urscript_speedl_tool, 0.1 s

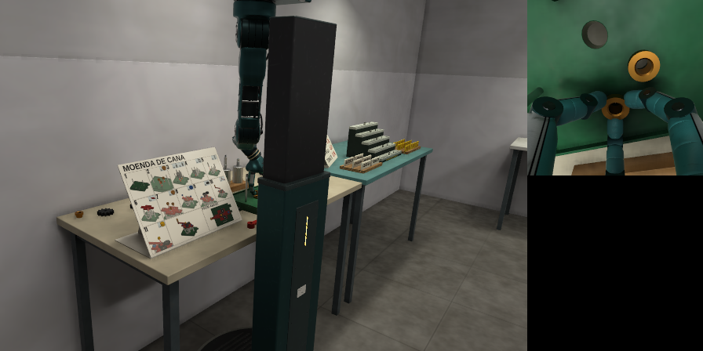R -10 538 1669, 0 100 0, -99 0 -13, 22, tips 0 -19 151, 17 10 151, -17 10 151. Base. Camera 576, 1 27 96, 100 -4 0

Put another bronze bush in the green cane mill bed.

speedl(in_tool([0.000, 0.000, 0.000, 0.00, 0.00, 0.00]), a=5)
rq_move(243)
set_thumb([0.000, -0.096, 0.070])
set_index([0.114, 0.080, 0.134])
set_middle([-0.124, 0.070, 0.128])
set_base([0.000, 0.000, 0.00])
